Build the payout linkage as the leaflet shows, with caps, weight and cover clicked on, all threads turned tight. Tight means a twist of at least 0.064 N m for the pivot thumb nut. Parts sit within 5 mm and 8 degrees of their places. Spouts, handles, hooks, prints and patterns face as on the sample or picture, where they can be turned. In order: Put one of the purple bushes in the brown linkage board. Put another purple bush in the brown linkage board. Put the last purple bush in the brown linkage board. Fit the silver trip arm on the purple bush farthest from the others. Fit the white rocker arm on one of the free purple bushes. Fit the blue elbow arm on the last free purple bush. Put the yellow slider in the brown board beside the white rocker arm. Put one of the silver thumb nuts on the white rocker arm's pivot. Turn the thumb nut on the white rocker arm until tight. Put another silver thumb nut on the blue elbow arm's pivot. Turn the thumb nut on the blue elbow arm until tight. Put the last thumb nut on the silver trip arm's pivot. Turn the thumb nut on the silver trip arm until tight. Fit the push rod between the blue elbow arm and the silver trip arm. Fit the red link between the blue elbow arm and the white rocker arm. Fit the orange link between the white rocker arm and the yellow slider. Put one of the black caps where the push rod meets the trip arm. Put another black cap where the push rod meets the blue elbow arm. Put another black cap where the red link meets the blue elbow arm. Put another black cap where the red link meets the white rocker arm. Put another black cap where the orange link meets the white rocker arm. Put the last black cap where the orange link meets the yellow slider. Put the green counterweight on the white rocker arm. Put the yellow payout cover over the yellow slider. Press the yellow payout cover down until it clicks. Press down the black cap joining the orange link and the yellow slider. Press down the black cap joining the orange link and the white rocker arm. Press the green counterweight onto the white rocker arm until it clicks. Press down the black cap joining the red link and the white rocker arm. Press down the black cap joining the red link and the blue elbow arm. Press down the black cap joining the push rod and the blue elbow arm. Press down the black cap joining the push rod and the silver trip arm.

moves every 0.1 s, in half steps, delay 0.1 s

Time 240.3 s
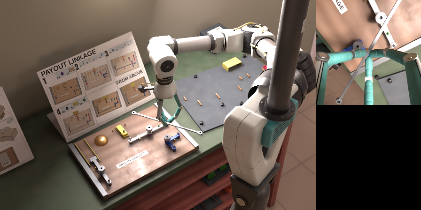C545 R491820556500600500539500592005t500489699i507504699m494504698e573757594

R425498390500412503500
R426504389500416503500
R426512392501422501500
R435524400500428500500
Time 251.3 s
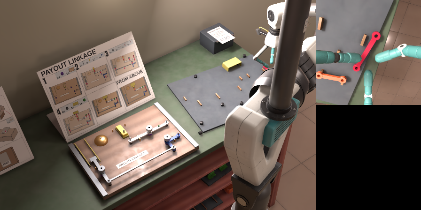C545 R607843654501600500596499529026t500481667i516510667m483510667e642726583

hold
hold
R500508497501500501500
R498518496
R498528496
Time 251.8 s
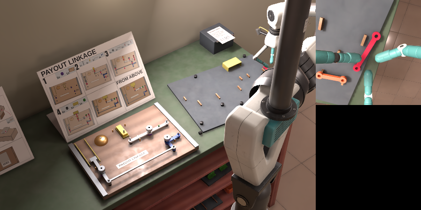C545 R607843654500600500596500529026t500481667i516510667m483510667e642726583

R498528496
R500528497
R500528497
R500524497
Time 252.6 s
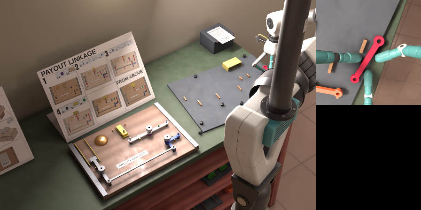C545 R607852654500600500596500530026t500481667i516510667m483510667e640730584

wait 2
Rt500504500i496497500m504498500
hold
Rt500504500i496498500m504498500
Rt500504500i496498500m504497500
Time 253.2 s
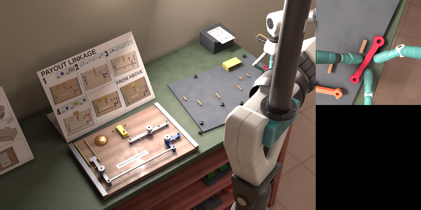C545 R607852654500600500596500530019t500484667i513507667m486508667e640731584

Rt500504500i496498500m504497500
Rt500504500i496498500m504498500
Rt500499500i496497500m504497500
Ri496497500m504497500
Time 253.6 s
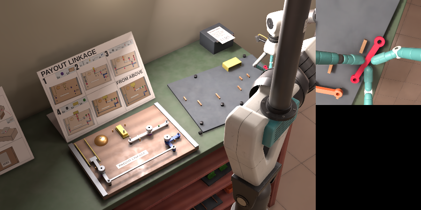C545 R607852654500600500596500530011t500487667i509506668m490506668e640731584

R500500497t500499500i496497500m500499500
Ri496497499
R498498496t500502499i497497498m504498498
Rt500508495i492494493m511494493
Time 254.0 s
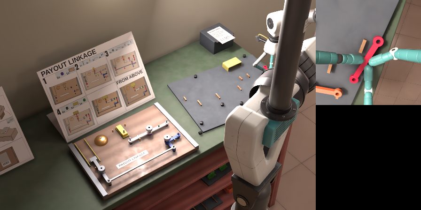C545 R607852654500600500596500529008t500485667i505504668m492505668e640731584

Rt500513492i486491489m516491489
Rt500514492i485490488m515490489
R498500496t500511495i486490490m514491490
Rm514490490
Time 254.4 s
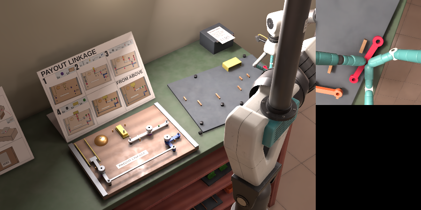C545 R607852654500600500596500529003t500488664i504504666m496504666e640731584

R500498497
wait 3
R500492497i485490489
R500482497
R500466497
R497446494t500513493m515491490
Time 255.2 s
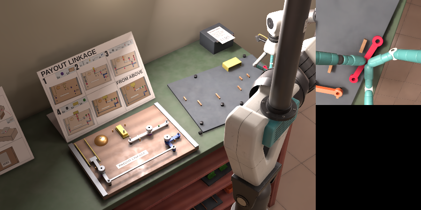C545 R607851654500600500596500530002t500488665i504503666m495503666e640730584

R485420486501498501500
R468404473
R436404448500496500500
R406418422499494499500
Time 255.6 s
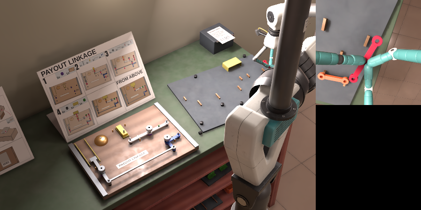C545 R605841653500600501595500530002t500488666i504503666m495503666e643724582

R383444403499492499500
R371466395500492500500
R367484391499492501500
R364494388499492501500
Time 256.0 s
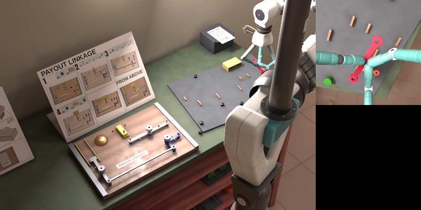C545 R591831641500600501594500533002t500488666i504503666m495503666e646720580

R362496389499490501500
R362498389499490501500
R364498388497490500500
R364498388497490500500
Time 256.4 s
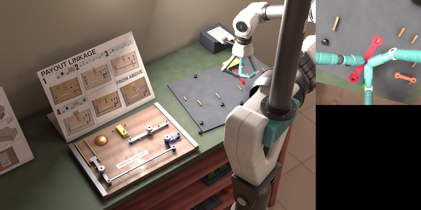C545 R566830621500600501592500539002t500488666i504503666m495503666e641725583

R364496391500490500500e423562538
R364496391500490500500
R364496391500490500500
R365498389500490500500
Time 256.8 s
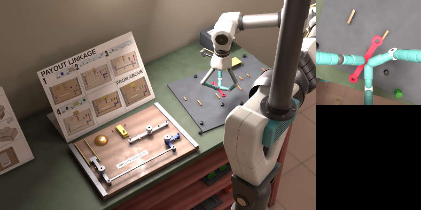C545 R543830604500600500590500544002t500488666i504503666m495503666e629736590

R365498389500490500500
R365498389500490500500
R370500393500490500500
R378508399500492500500
